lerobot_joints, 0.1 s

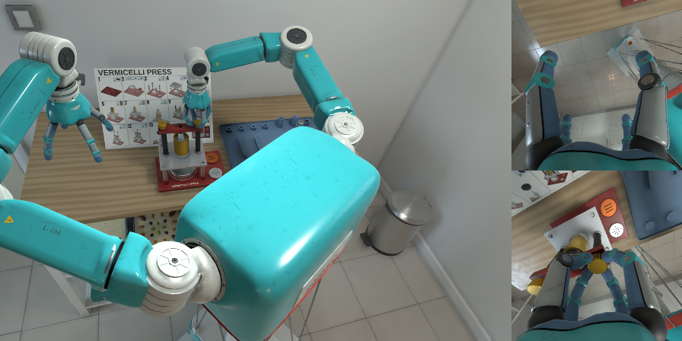R joints 99 51 -90 94 -74 78 73, 483 -169 245, 0 1 -100, -98 22 0, 21, tips 0 -16 123, 18 0 123, 0 18 123, -17 0 123. L joints 98 57 -60 93 -72 109 -28, 449 207 409, 0 0 -100, 0 -100 0, 126, tips 0 73 123, 73 0 123, 0 -73 123, -73 0 123. Torso joints 483. Base. Camera -186 401 973, 39 -56 -73, -73 -67 12
{"right_j1.pos": 99.3, "right_j2.pos": 50.9, "right_j3.pos": -90.2, "right_j4.pos": 94.0, "right_j5.pos": -73.8, "right_j6.pos": 78.5, "right_j7.pos": 73.0, "right_grip.pos": 17, "right_thumb_x.pos": 0.0, "right_thumb_y.pos": -16.3, "right_thumb_z.pos": 123.3, "right_index_x.pos": 18.4, "right_index_y.pos": 0.0, "right_index_z.pos": 122.7, "right_middle_x.pos": 0.0, "right_middle_y.pos": 18.4, "right_middle_z.pos": 122.8, "right_ring_x.pos": -16.5, "right_ring_y.pos": 0.0, "right_ring_z.pos": 122.8, "left_j1.pos": 98.0, "left_j2.pos": 56.5, "left_j3.pos": -59.9, "left_j4.pos": 92.7, "left_j5.pos": -71.7, "left_j6.pos": 109.2, "left_j7.pos": -27.9, "left_grip.pos": 100, "left_thumb_x.pos": 0.0, "left_thumb_y.pos": 72.7, "left_thumb_z.pos": 123.1, "left_index_x.pos": 72.8, "left_index_y.pos": 0.0, "left_index_z.pos": 123.1, "left_middle_x.pos": 0.0, "left_middle_y.pos": -72.8, "left_middle_z.pos": 123.1, "left_ring_x.pos": -72.8, "left_ring_y.pos": 0.0, "left_ring_z.pos": 123.1, "t1.pos": 483.5, "forward.pos": 0.0, "left.pos": 0.0, "turn_left.pos": 0.0}

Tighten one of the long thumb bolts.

{"right_j1.pos": 100.7, "right_j2.pos": 51.2, "right_j3.pos": -92.2, "right_j4.pos": 94.4, "right_j5.pos": -72.9, "right_j6.pos": 77.2, "right_j7.pos": 98.8, "right_grip.pos": 5, "right_thumb_x.pos": 0.0, "right_thumb_y.pos": -0.7, "right_thumb_z.pos": 115.3, "right_index_x.pos": -3.2, "right_index_y.pos": 0.0, "right_index_z.pos": 111.8, "right_middle_x.pos": 1.0, "right_middle_y.pos": -2.6, "right_middle_z.pos": 111.8, "right_ring_x.pos": 3.5, "right_ring_y.pos": 0.0, "right_ring_z.pos": 111.8, "left_j1.pos": 98.0, "left_j2.pos": 56.5, "left_j3.pos": -59.9, "left_j4.pos": 92.7, "left_j5.pos": -71.7, "left_j6.pos": 109.3, "left_j7.pos": -27.8, "left_grip.pos": 100, "left_thumb_x.pos": 0.0, "left_thumb_y.pos": 72.7, "left_thumb_z.pos": 123.1, "left_index_x.pos": 72.8, "left_index_y.pos": 0.0, "left_index_z.pos": 123.1, "left_middle_x.pos": 0.0, "left_middle_y.pos": -72.8, "left_middle_z.pos": 123.1, "left_ring_x.pos": -72.8, "left_ring_y.pos": 0.0, "left_ring_z.pos": 123.1, "t1.pos": 483.5, "forward.pos": 0.2, "left.pos": 0.0, "turn_left.pos": 0.0}
